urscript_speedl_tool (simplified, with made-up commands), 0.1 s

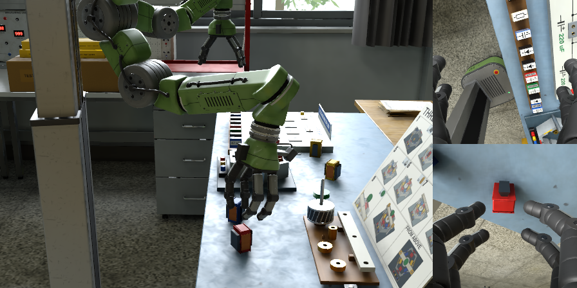R 62 478 973, -22 97 -12, 50 0 -87, 41, tips 18 -29 147, 18 29 147, -18 28 146, -18 -28 146. L 20 332 1838, 0 100 0, 95 0 -32, 126, tips 18 74 147, 18 -74 147, -18 -74 147, -18 74 147. Base. Camera 574, 0 33 94, 100 0 0

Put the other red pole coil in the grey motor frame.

right: speedl(in_tool([-0.017, 0.002, 0.000, 0.00, 0.00, 0.00]), a=5)
right: rq_move(171)
right: set_thumb([0.000, 0.000, 0.000])
right: set_index([0.000, 0.000, 0.000])
right: set_middle([0.000, 0.000, 0.000])
right: set_ring([0.000, 0.000, 0.000])
left: speedl(in_tool([0.000, 0.000, 0.000, 0.00, 0.00, 0.00]), a=5)
left: rq_move(0)
left: set_thumb([0.000, 0.000, 0.000])
left: set_index([0.000, 0.000, 0.000])
left: set_middle([0.000, 0.000, 0.000])
left: set_ring([0.000, 0.000, 0.000])
set_base([0.000, 0.000, 0.00])
